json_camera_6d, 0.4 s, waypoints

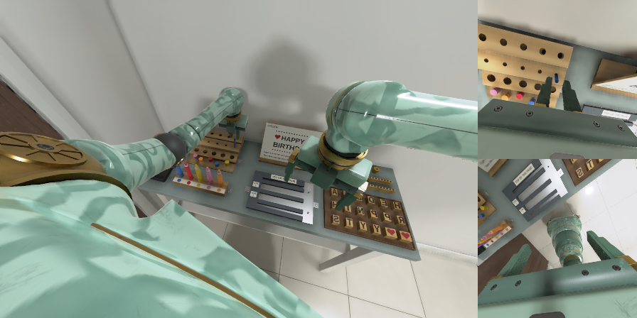R 165 67 402, 0 62 79, 81 46 -36, 110. L -19 -106 810, 4 48 87, 96 21 -16, 22. Base. Camera 1488, 0 -62 -79
{"right": {"position": [0.165, 0.067, 0.402], "rotation": [0.587, -0.637, 0.499, 0.809, 0.462, -0.363], "gripper": 0.110}, "left": {"position": [-0.019, -0.106, 0.810], "rotation": [0.261, -0.851, 0.456, 0.964, 0.208, -0.163], "gripper": 0.022}, "base": [0.000, 0.000, 0.000]}

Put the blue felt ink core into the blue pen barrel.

{"right": {"position": [0.165, 0.068, 0.402], "rotation": [0.587, -0.637, 0.499, 0.809, 0.462, -0.363], "gripper": 0.110}, "left": {"position": [-0.019, -0.091, 0.831], "rotation": [0.259, -0.858, 0.443, 0.965, 0.208, -0.161], "gripper": 0.022}, "base": [0.000, 0.000, 0.000]}
